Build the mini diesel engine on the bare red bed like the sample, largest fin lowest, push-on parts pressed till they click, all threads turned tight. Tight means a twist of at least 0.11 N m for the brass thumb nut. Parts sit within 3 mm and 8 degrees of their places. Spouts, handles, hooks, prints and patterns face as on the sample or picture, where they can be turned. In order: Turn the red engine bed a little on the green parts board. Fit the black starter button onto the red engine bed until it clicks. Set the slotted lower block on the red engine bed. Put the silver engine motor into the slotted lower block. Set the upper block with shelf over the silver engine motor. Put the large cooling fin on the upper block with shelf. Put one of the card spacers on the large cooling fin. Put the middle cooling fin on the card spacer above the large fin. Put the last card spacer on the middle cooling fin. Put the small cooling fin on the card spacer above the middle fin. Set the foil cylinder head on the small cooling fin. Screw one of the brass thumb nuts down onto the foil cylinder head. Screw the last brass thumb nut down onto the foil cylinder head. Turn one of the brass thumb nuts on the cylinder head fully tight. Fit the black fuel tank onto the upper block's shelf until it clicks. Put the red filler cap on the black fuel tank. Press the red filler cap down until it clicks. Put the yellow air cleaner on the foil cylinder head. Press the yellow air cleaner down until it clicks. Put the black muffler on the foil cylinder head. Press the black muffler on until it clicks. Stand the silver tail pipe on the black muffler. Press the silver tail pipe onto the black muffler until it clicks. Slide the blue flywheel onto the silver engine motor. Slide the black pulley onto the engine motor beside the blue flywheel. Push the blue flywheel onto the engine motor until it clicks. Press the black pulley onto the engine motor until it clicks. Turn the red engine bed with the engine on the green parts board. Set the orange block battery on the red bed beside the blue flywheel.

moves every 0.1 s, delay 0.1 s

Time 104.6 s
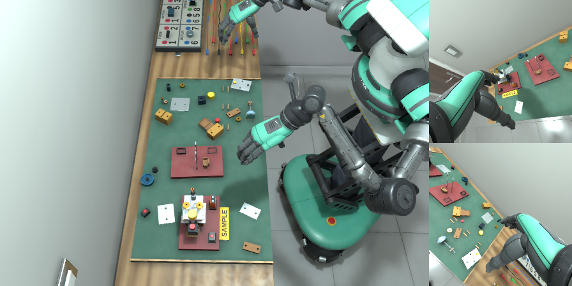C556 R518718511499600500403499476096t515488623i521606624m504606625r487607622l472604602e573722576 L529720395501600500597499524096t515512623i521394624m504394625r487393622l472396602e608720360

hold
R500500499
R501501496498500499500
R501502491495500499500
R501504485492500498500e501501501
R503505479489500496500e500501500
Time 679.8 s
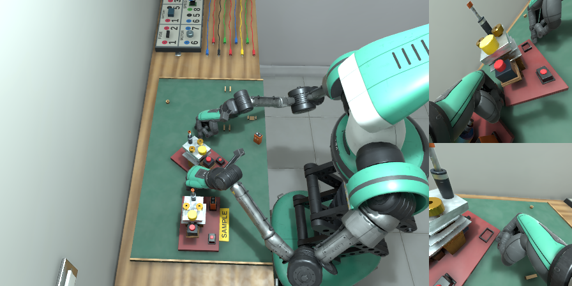C556 R484784452476591465413496549000t521544580i517548625m507544574r490540566l478539560e581783495 L485785403498600505585504448000t521456580i518455624m506456575r490460566l478462560e559768328

hold
Ri499504501 Li500502499
hold
Li500501500
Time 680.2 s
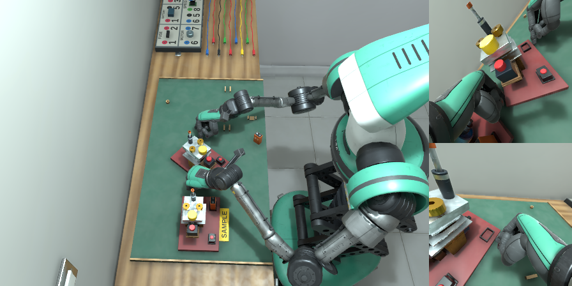C556 R484783452476591465413496549000t521544580i517548625m507544574r490540566l478539560e581783495 L485785403498600505585504448000t521456580i518456623m506456575r490460566l478462560e559768328

R498500499500497500500i499504501 L503499502501498500500
R495500500500495500500 L505500502501495500500
R493500500500493500500 L506501502500493500500i500498501e502501499
R492499499500492500500 L507501503500493500500i500498500
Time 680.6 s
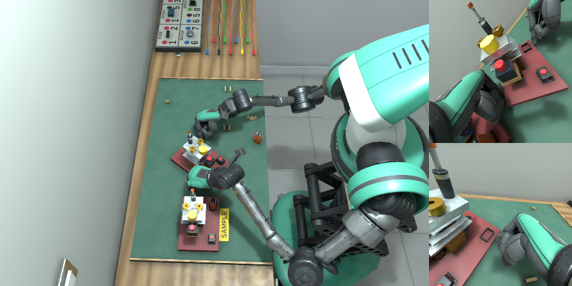C556 R483784452478591464410496544000t521544580i517547624m507544574r490540566l478539560e581783496 L486785403497600505588505453000t521456580i517454624m506456575r490460566l478462560e560768328

R491499498500492500500 L507500503500493500500i500498500
R491499498499492500500 L508501504500493499500
R490499497499492501500i499506502 L508501505500493499500i500498500
R490499496499492501500 L508501505501493499500i500499500
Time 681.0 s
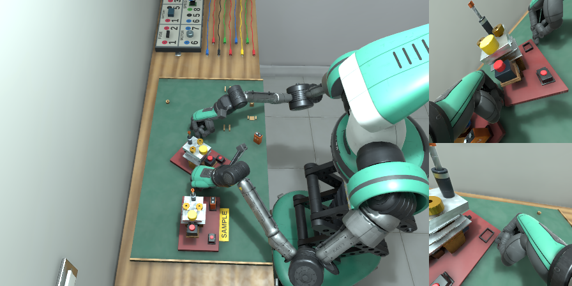C556 R480784452483591462406496533000t521544580i518544623m507544574r490540566l478539560e579781498 L488784403497600504593505463000t521456580i517452625m506456575r490460566l478462560e560769329

R491499496500492501500 L509501505501493500500
R491499495499492501500i498510503 L509501506501492500500
R491499495499492501500i498511503 L509501507500493499500
R491499494499492500500i498512503 L509501507500493499500i500501500
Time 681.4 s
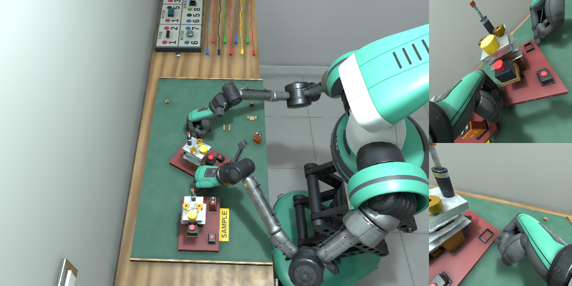C556 R477783451487591460403496522000t521544580i517547624m507544574r490540566l478539560e576779498 L491784404496600504596505473000t521456580i517452625m506456575r490460566l478462560e561771330

R492500496500492500500i499509502 L507501506500493500500
R491499495500492501500 L507501506501493500500
R491499494499492501500 L507501506501493499500
R491499494499492500500 L507501507500493499500i501503499
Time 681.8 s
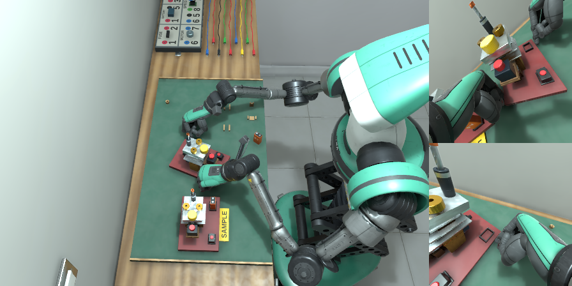C556 R474783451492591459401496512000t521544580i518545623m507544574r490540566l478539560e574777499 L493784404495600504599505484000t521456580i517449626m506456575r490460566l478462560e561772332

R491499493499492500500 L507501508500493499500i501504499
R491499493499492501500 L507501508500493499500
R491499492499492501500 L507502508501493500500
R492499492499492501500i498512503 L507502509501493500500i501506498
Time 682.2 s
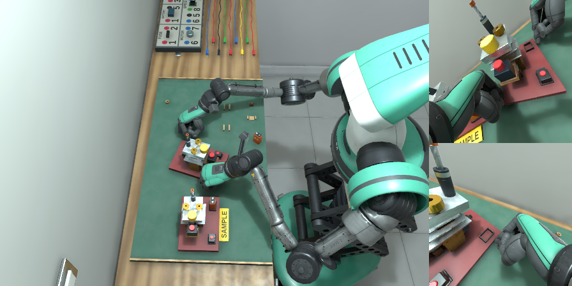C556 R472783450496591459400496501000t521544580i518545624m507544574r490540566l478539560e570775498 L495784405495600503600505495000t521456580i516448626m506456575r490460566l478462560e561773335

R492499492499492500500i498512503 L507501509501493499500i501507498
R493500493499492500500i498513503 L506501508500493499500i501507498
R495499495499494501500i498513503 L505501506i501506498
R498500498 L503501502500499500500i502508497
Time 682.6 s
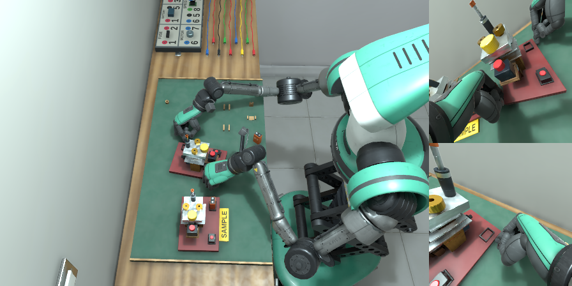C556 R469783449500591458401496491000t521544580i517547624m507544574r490540566l478539560e567773498 L497784407495600502600505505000t521456580i516448626m506456575r490460566l478462560e560774338

R500500502i498514503 L501501498i502509497
R501500505500500500500 L499501495
R502499506 L499499495i501507497
R502498505i500497499 L499496496i500502499
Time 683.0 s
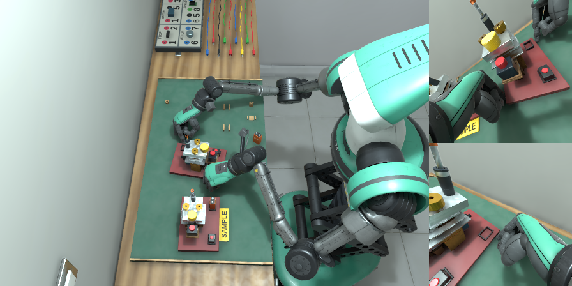C556 R469783450500591458401496490000t521544580i516556627m507544574r490540566l478539560e568773498 L497785405495600503600505505000t521456580i518457623m506456575r490460566l478462560e561774337

R501499503i501493498 L500496497i499496501
Li499496502
hold
R500499500
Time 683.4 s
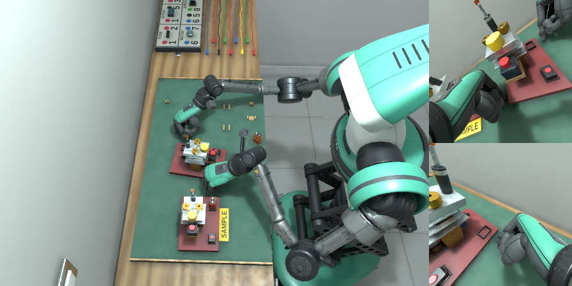C556 R470783451500591458401496490000t521544580i517547624m507544574r490540566l478539560e568773499 L497784404495600503600505505000t521456580i517454624m506456575r490460566l478462560e561774337

Li500498501
hold
R500498500
R500491500
R500485500
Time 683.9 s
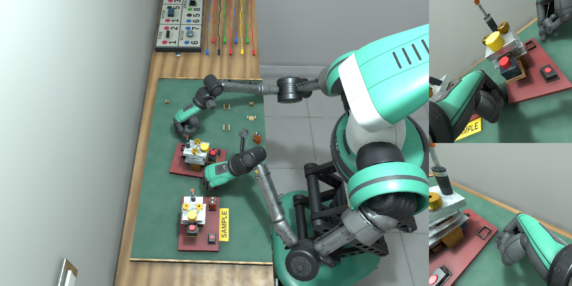C556 R470782451500591458401496490000t521544580i517546624m507544574r490540566l478539560e568773499 L497784404495600502600505505000t521456580i518453624m506456575r490460566l478462560e561774337

R501483500
R501487500
R500497500
R500505500
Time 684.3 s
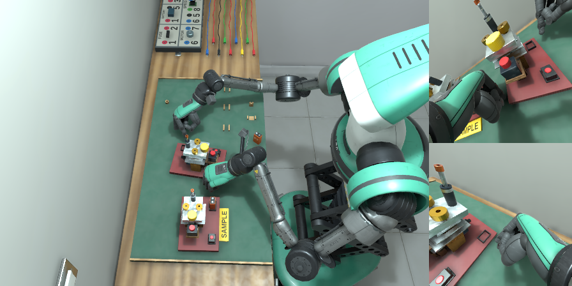C556 R470777451500591458401496490000t521544580i517546624m507544574r490540566l478539560e566771499 L497784404495600503600505505000t521456580i518453624m506456575r490460566l478462560e561774337

R500506500
hold
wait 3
Rt500500501i499503501
Rt499500511i498513504
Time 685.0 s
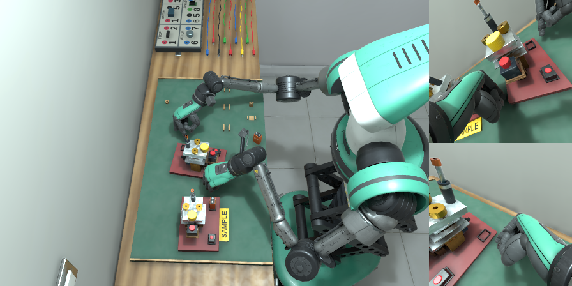C556 R470779451500591458401496490000t521544580i517546624m507544574r490540566l478539560e567772499 L497784404495600503600505505000t521456580i518453624m506456575r490460566l478462560e561774337

Rt498488534i497533505
Rt495462542i498548501
Rt496449530i500546496l501500500
Rt497456510
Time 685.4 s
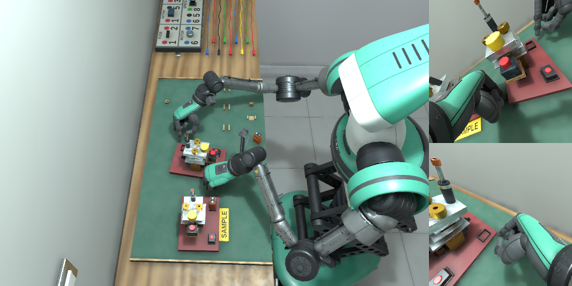C556 R470779451500591458401496490027t517523620i515586628m507544574r490540566l478539560e567772499 L497784404495600503600505505000t521456580i518453624m506456575r490460566l478462560e561774337

Rt499476499
Ri500504499
hold
hold
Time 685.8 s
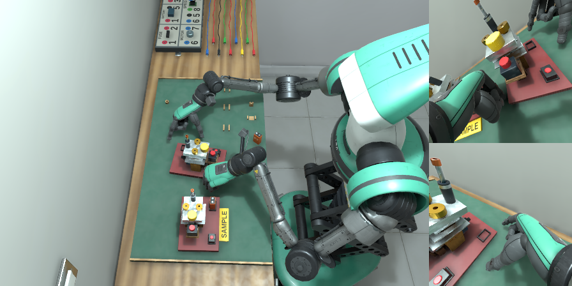C556 R470779451500591458401496490071t515489623i515606624m507544574r490540566l479539560e567772499 L497784404495600503600505505000t521456580i518453624m506456575r490460566l478462560e561774337

Rt500499500
hold
R503497500500499500500t500510501i500495501 L500496500
R509491500500498500500t500513502i500490502 L500488500
R517487500501493500500t500512501i500489501 L501478497e491491500
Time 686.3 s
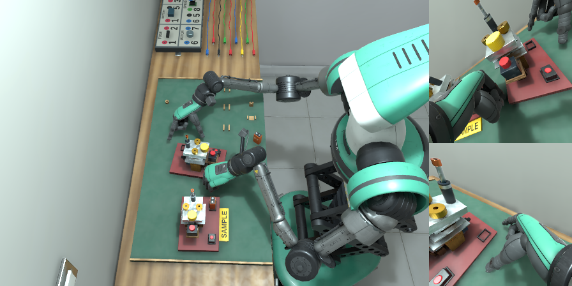C556 R470778451501591458401496489065t515493624i515602625m507544574r490540566l479539560e567772500 L496783404495600503600505505000t521456580i518453624m506456575r490460566l478462560e560773337

R524487500503483500500t500511500i500487500 L504469489500500499500e490488496
R527489499505475501500t500510500i500488500 L507462478499501499500
R526491498506471501500t500511500i500488500 L509459468499503498500
R525493498506470502500t500512500i500487500 L511457461499504497500e495483478
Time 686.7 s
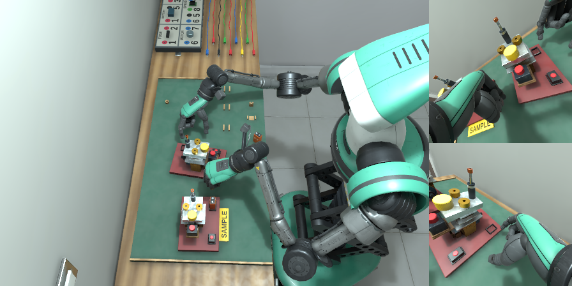C556 R480773451509593464407496465043t515507625i515586625m507544574r490540566l479539560e567769504 L498770398496600502600504504000t521456580i518453624m506456575r490460566l478462560e557768333

R524494498505469502500t500510500i500489500 L512458457498504497500e495471465
R525494499505469503500t501512499i501487499m500500499r500500499l500500499 L513460458498503498500e497460455
R525494499504470503500t500498500i500499500m499500500r500500501l500500499 L512464461498503498500e503455453
R525495498504470504500t499500500i499501500r500500501l501500500 L510471469e507460461
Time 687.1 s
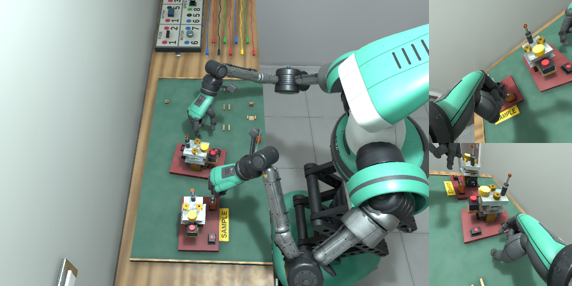C556 R491771450518596478430497429022t516521624i516571625m507544574r490540565l479539559e566766506 L503753382499600500600501499000t521456580i518453624m506456575r490460566l478462560e556754317

R525496498504470504500t499499500r500500501l500500501 L507478478500501498500e508469472
R526496499503470504500 L504487487e506480483
R525496499502470504500 L501494494
R525497499502470505500e497489509
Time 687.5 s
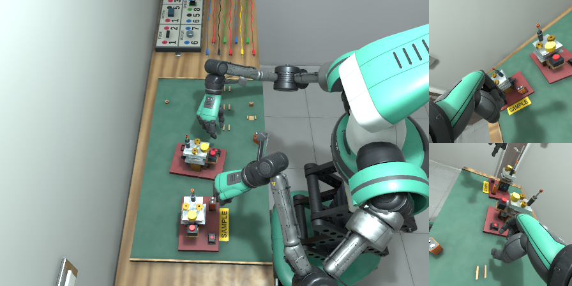C556 R501769450518598491466497406025t515519624i515574625m506544574r490540566l479539560e564764506 L506745373501600500600499497000t521456580i518453624m506456575r490460566l478462560e559745309

R526497499502470505500e498482517
R527496500501470505500e499480519
R527496500500470505500e500483515
R526497500499470505500e500482514
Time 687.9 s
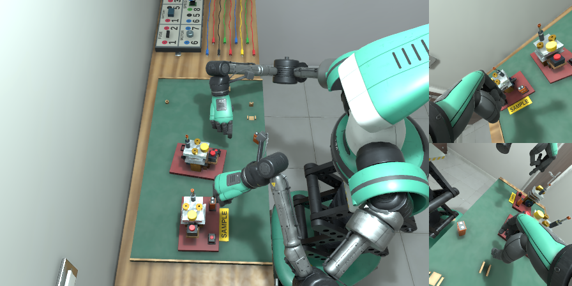C556 R512768450512599500509499400024t515519624i515574625m506544574r490540566l478539560e564757513 L506745373501600500600499497000t521456580i518453624m506456575r490460566l478462560e559745309

R526498500499471505500e501480514
R527499500498471505500e501481513
R528499500497470505500e501484511
R530501500497473504500e503485512
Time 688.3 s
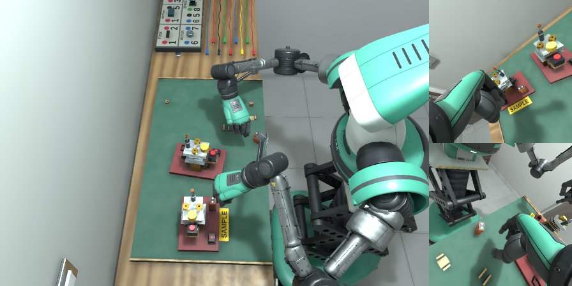C556 R522767450503600502549500413024t515519624i515574625m506544574r490540566l478539560e564750518 L506745373501600500600499497000t521456580i518453624m506456575r490460566l478462560e559745309

R532503500498480503500e508490513
R528508500498487501500e511497510
R517513500499494500500
R506513500
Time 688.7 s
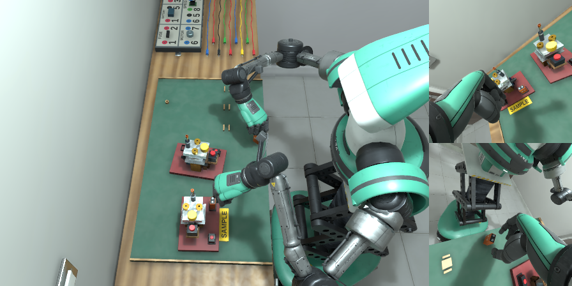C556 R533770450499600499570500429024t515519624i515574625m506544574r490540566l478539560e568747522 L506745373501600500600499497000t521456580i518453624m506456575r490460566l478462560e559745309

hold
hold
hold
hold
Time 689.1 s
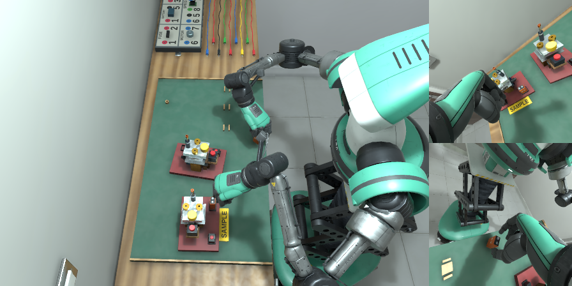C556 R534772450499600499570500429024t515519624i515574625m506544574r490540566l478539560e569748522 L506745373501600500600499497000t521456580i518453624m506456575r490460566l478462560e559745309

hold
R500507499500497500500
R499514498500495500500
R500518498500494500500
R500516499500495500500
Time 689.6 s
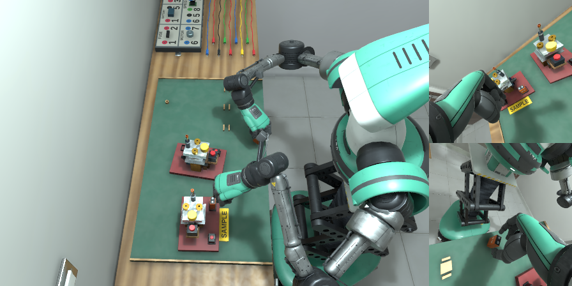C556 R534776449499600499573500432024t515519624i515574625m506544574r490540566l478539560e568750521 L506745373501600500600499497000t521456580i518453624m506456575r490460566l478462560e559745309

R500511500
hold
R500500500500499501500
hold
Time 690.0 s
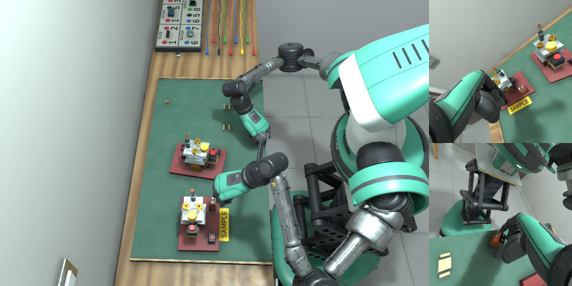C556 R534780449499600499576500435024t515519624i515574625m506544574r490540566l478539560e568751521 L506745373501600500600499497000t521456580i518453624m506456575r490460566l478462560e559745309

R501499500500500500500
Rt500503500i500498500
Rt500505500i500495500
Rt500505500
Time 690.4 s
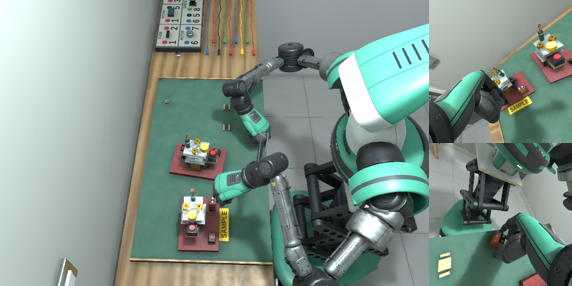C556 R534780449499600499576500435023t515521624i515573625m506544574r490540566l478539560e568751521 L506745373501600500600499497000t521456580i518453624m506456575r490460566l478462560e559745309

Rt500505500i500495500
Rt500504500i500495500
Rt500504500i500495500
Rt500504500i500495500
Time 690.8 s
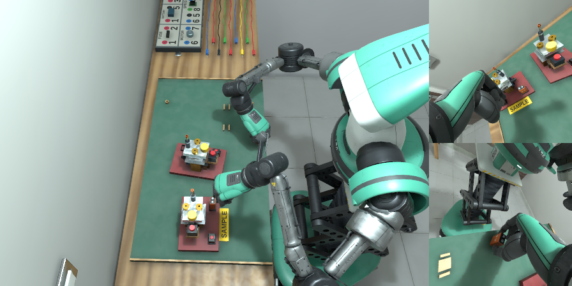C556 R534780449499600499576500435014t515527624i515567625m506544574r490540566l478539560e568751521 L506745373501600500600499497000t521456580i518453624m506456575r490460566l478462560e559745309

Rt500499500i500499500
Rt501510497i501490497m501500499r500500498l500500498
Rt502520494i503480493m501500497r500500497l501500497
Rt503528490i504473489
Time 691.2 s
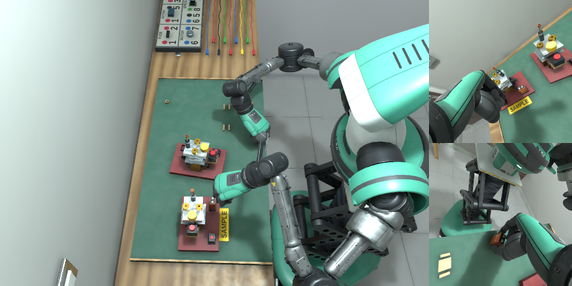C556 R534780449499600499576500435011t515529624i516565625m506544573r490540565l479539558e568751521 L506745373501600500600499497000t521456580i518453624m506456575r490460566l478462560e559745309

Rm500500497r500500497l501501497
Rt503527490m500500497r500500497
Rm500500497r500500497l500500498
Rm500500497r500500497l500500498
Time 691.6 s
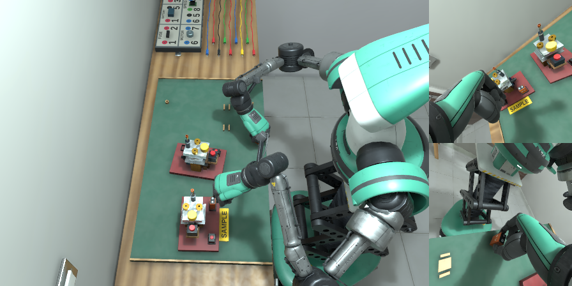C556 R534780449499600499576500435010t515529624i515564625m507544569r490540561l479540555e568751521 L506745373501600500600499497000t521456580i518453624m506456575r490460566l478462560e559745309

R500499500
R500494500t502527490m500500497r500501497l500501498
R498488500
R492483499500502500500i504473489m500500497l500501498
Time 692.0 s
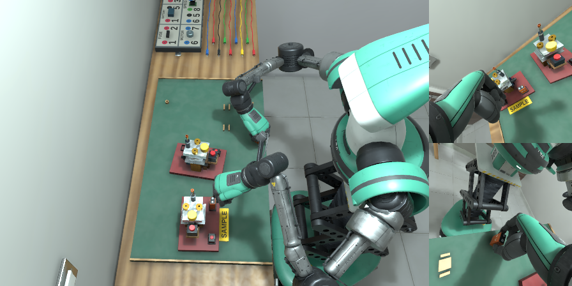C556 R534777449499600499576500435010t515529624i515565625m507544566r491540558l479541553e568750520 L506745373501600500600499497000t521456580i518453624m506456575r490460566l478462560e559745309

R484481497500507500500m500500497r499501498l500501498
R477484496500516500500
R474489496500525500500t510525491i490476489m500501499r499501499
R475493496500530500500t516522491i488477488r500502499
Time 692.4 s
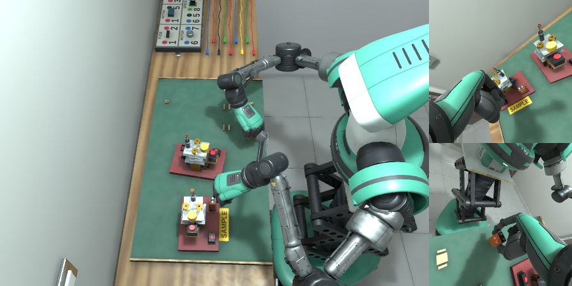C556 R525771448499600499561500421002t505535622i530560625m507544563r490541556l478542551e565749519 L506745373501600500600499497000t521456580i518453624m506456575r490460566l478462560e559745309

R477495496500531500500t519522491i491474487
R478496497500531501500t519525490i498473488
R478496497500531501500t512528489i501475489e507495509
R478496496500531500500t502529489i504477491e506494508
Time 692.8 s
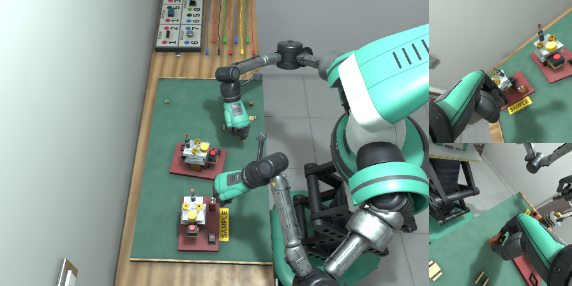C556 R516769447499600500521500402010t525529624i515563625m507545563r490543556l478542551e567747521 L506745373501600500600499497000t521456580i518453624m506456575r490460566l478462560e559745309

R478497496499531500500t496527490
R478497497500531501500
R479497497500531501500t495526490i505475490
R479497496500531501500
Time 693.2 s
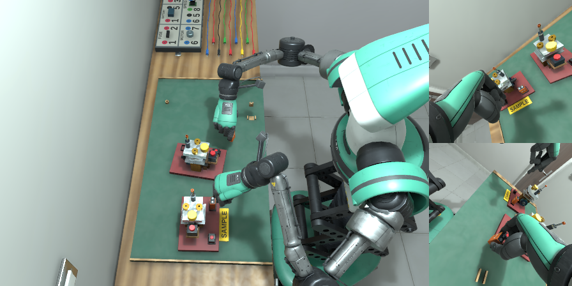C556 R507768445499600500477500403010t523530624i517564626m507545563r490543556l478542551e568746523 L506745373501600500600499497000t521456580i518453624m506456575r490460566l478462560e559745309

R478497496500531500500
R478497496500531500500i495472487
R478498496500531500500t508525490i493472486
R478498496500531501500t511525490
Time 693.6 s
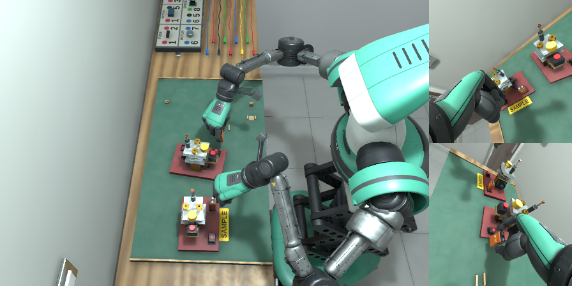C556 R497767444500600500438500422009t513530623i520564626m507545563r490543556l478542551e566746522 L506745373501600500600499497000t521456580i518453624m506456575r490460566l478462560e559745309

R478497497500532501500t511526490i500473488
R478498496500532501500t505528490i504476491
R478499496501531500500
R478498496501531500500t500528490i500474489
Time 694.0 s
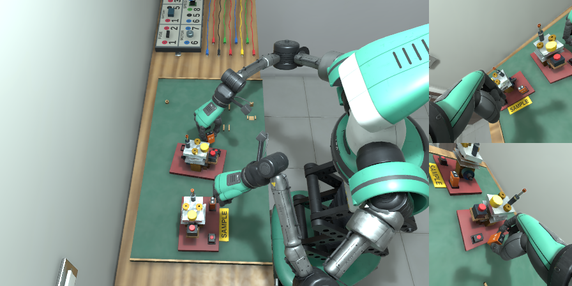C556 R488766442499600499410499456010t522530624i515564625m507545563r490543556l478542551e561746516 L506745373501600500600499497000t521456580i518453624m506456575r490460566l478462560e559745309

R478499496500531500500t499526490i505475490
R477499496500531501500e480497477
R476500496501530501500
R472502496501527500500t499526490i501472488
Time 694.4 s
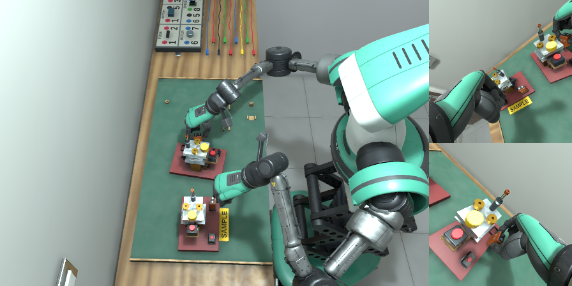C556 R479766441499600499400499498010t520530624i521565626m507545563r490543556l478542551e553745507 L506745373501600500600499497000t521456580i518453624m506456575r490460566l478462560e559745309

R470506495501521500500
R478511497501512500500
R489513499i505473489
R498510500
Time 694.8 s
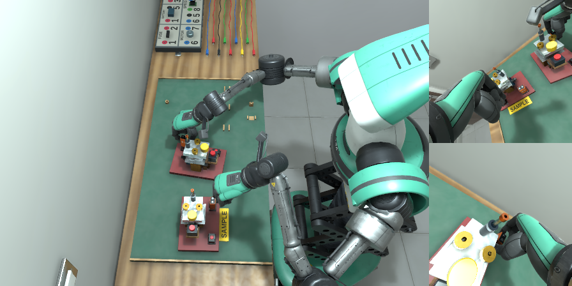C556 R470770440500600500402500518010t519530624i515565625m507545563r490543556l478542551e548745498 L506745373501600500600499497000t521456580i518453624m506456575r490460566l478462560e559745309

hold
hold
hold
hold
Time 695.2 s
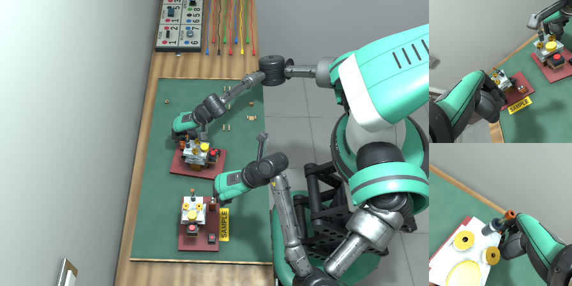C556 R470771439500600500402500518010t518530624i519565626m507545563r490543556l478542551e548746498 L506745373501600500600499497000t521456580i518453624m506456575r490460566l478462560e559745309

hold
R500502503493500497500
R500504505486500494500
R500505506486500493500
R499503504489500494500
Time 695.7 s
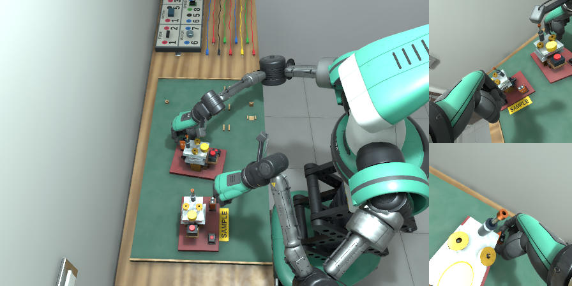C556 R470772440505599488402507517010t518530624i519565626m507545563r490543556l478542551e550748500 L506745373501600500600499497000t521456580i518453624m506456575r490460566l478462560e559745309

R499502501
R500501500
R500501501
R499500503
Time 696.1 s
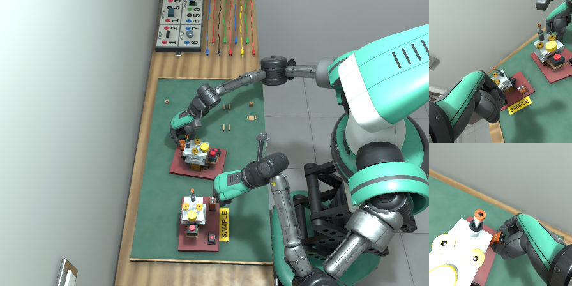C556 R470773441509598482402512517010t518530624i519565626m507545563r490543556l478542551e551749501 L506745373501600500600499497000t521456580i518453624m506456575r490460566l478462560e559745309

R498500504
R498499504
hold
R500499501502500501500
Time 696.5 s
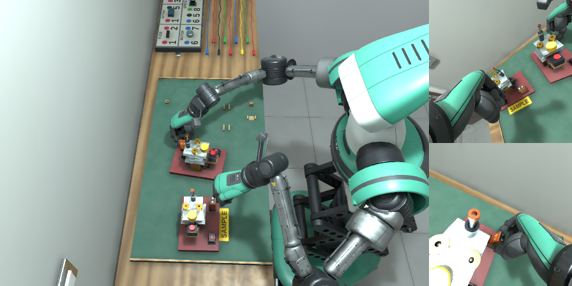C556 R469773442509598482402512517010t518530624i519565626m507545563r490543556l478542551e551748501 L506745373501600500600499497000t521456580i518453624m506456575r490460566l478462560e559745309

R501499499505500503500
R501499497507500505500
R502500496508500505500
R502500496508500505500
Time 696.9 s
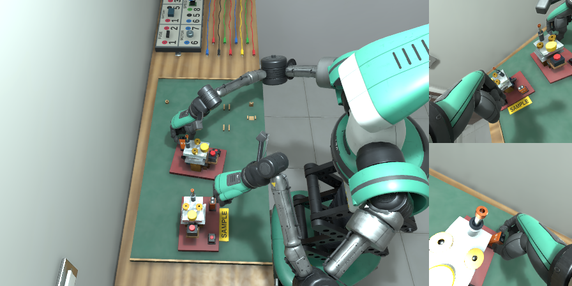C556 R469773442505599489402506517010t518530624i519565626m507545563r490543556l478542551e550748500 L506745373501600500600499497000t521456580i518453624m506456575r490460566l478462560e559745309

R501501497508500504500e497495498
R501500497506500503500
R501500498504500502500
R502501497
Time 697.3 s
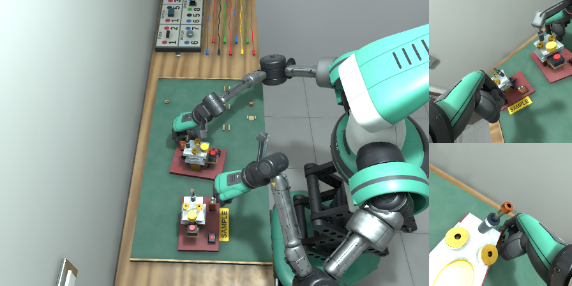C556 R470773441499600498402500518010t518530624i519565626m507545563r490543556l478542551e549747500 L506745373501600500600499497000t521456580i518453624m506456575r490460566l478462560e559745309

R501501498
Ri501472488
R500501499500500500500
hold
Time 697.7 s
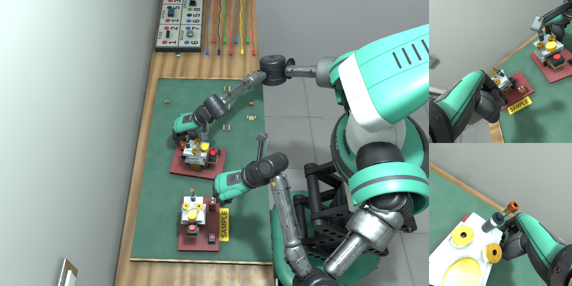C556 R470774440499600499402499518010t518530624i516565626m507545563r490543556l478542551e549747499 L506745373501600500600499497000t521456580i518453624m506456575r490460566l478462560e559745309

R500501500
R500502501
R500504501
R500505501
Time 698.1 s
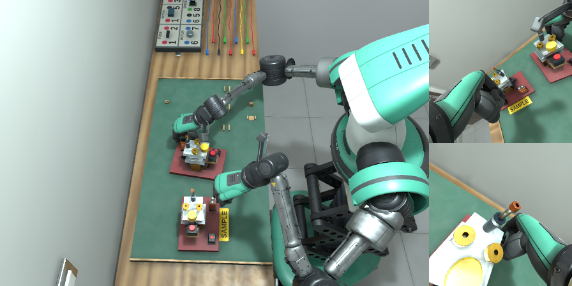C556 R470774440499600499402499518010t518530624i515564625m507545563r490543556l478542551e549747500 L506745373501600500600499497000t521456580i518453624m506456575r490460566l478462560e559745309

R500506500500501500500
R500507500
R500508500499501499500
R499500500500500500500
